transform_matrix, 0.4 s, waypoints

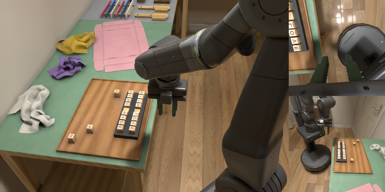R 381 -17 951, 0 0 -100, -71 -71 0, 32. Base. Camera -50 338 1552, 61 -39 -69, -58 -82 -5
matrix: 0.706 -0.708 0.001 0.381 -0.708 -0.706 -0.002 -0.017 0.002 0.001 -1.000 0.951; gripper: 0.032
base: 0.000 0.000 0.000

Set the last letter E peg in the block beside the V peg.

done
